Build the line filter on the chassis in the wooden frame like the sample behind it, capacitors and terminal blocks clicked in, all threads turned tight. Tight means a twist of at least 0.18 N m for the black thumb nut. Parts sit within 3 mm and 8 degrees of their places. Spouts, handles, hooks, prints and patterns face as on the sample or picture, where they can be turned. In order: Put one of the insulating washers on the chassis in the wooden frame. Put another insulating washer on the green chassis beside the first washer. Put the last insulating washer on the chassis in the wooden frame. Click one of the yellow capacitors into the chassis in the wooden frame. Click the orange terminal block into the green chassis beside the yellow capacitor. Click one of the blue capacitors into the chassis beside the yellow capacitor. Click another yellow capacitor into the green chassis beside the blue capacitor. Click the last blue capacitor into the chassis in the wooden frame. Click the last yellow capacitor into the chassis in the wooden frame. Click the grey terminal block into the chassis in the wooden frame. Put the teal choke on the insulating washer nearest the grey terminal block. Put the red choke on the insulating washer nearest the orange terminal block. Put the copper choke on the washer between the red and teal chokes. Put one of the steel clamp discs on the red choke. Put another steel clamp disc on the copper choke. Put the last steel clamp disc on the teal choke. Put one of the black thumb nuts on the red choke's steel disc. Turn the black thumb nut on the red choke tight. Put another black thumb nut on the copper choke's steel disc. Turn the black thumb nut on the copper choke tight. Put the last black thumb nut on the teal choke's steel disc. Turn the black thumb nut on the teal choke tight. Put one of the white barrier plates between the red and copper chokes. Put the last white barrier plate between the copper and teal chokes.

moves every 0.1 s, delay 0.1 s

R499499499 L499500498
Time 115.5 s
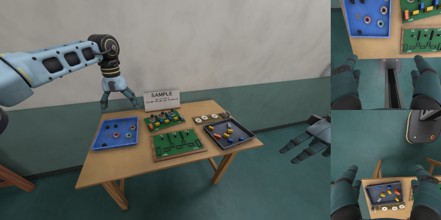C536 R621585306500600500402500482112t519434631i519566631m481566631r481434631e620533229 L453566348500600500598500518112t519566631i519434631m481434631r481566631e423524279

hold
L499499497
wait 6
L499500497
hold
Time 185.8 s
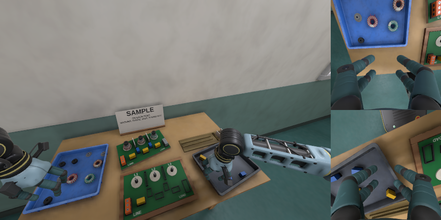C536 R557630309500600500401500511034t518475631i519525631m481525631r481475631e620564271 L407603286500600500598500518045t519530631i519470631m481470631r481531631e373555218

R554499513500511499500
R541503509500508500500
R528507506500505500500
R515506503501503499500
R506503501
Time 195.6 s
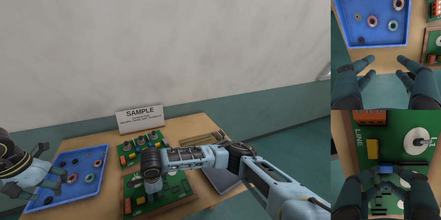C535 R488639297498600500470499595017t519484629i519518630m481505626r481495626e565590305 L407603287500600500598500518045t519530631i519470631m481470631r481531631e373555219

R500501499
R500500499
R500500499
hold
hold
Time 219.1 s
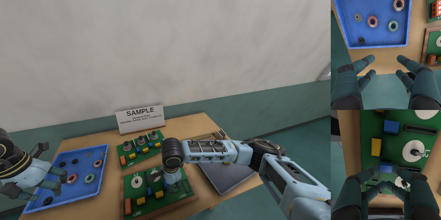C536 R506635303500600500458500591019t519483630i519518631m481505626r481495626e582585302 L408603286500600500598500518045t519530631i519470631m481470631r481531631e373555218

hold
hold
hold
R502500499
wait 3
R501500500
R502501500500501500500
R502502500
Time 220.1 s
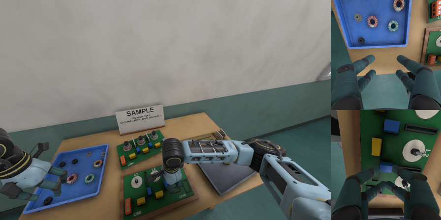C536 R506635303500600500458500591019t519483630i519518631m481505626r481495626e583585302 L407603286500600500598500518045t519530631i519470631m481470631r481531631e373555218

R501503499
R501503499
R501503499
R501504499
R500504499
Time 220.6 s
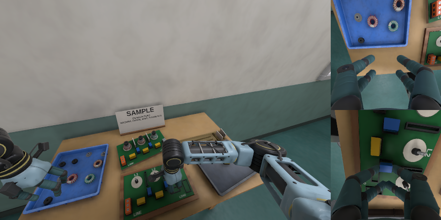C536 R506636303500600500458500591019t519483630i519518631m481505626r481495626e583585301 L407603286500600500598500518045t519530631i519470631m481470631r481531631e373555218

hold
Ri500468482
hold
hold
R501502499t500527486i500458471m500473481r500526481
R501505499t500529485i500457468m500471479r500528478
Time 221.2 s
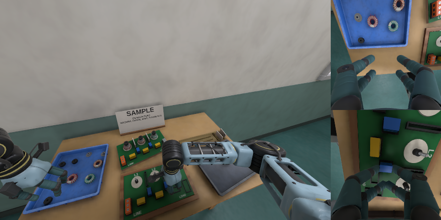C536 R506637303500600500458500591019t519483630i519518631m481505626r481495626e583586301 L407603286500600500598500518045t519530631i519470631m481470631r481531631e373555218

R501507499i500456468r500529478
R501509499
R500511499
R500513499
R500514499t500531483i500458470m500471478
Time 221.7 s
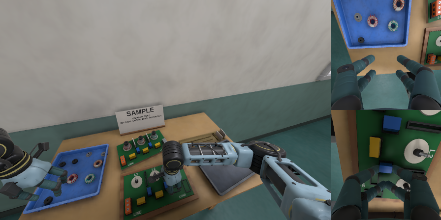C535 R506639303499600500458499591018t519483630i519517630m481505626r481495626e583586301 L407604286500600500598500518045t519530631i519470631m481470631r481531631e373555219

R501514499
R501511499
R500507499
R500503500
R500500499
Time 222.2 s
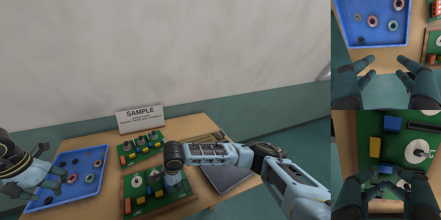C535 R506639304498600500458499591018t519483629i519517630m481505626r481495626e583586301 L407604286500600500598500518045t519530631i519470631m481470631r481531631e373555219

R500500499
R500500499
hold
hold
R500499499
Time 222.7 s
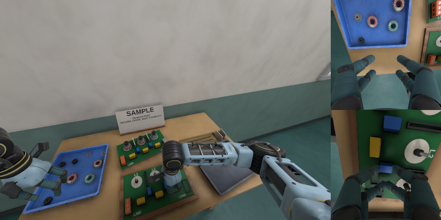C536 R506638303500600500458500591018t519483630i519517630m481505626r481495626e583586301 L407603286500600500598500518045t519530631i519470631m481470631r481531631e373555218

R500498499e499496503
hold
hold
R500498499
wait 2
Rt500516494i500475489m500484491r500516491
Rt500501500i500500499m500499500r500499500
Rt500498500i500502500m500502500r500498500
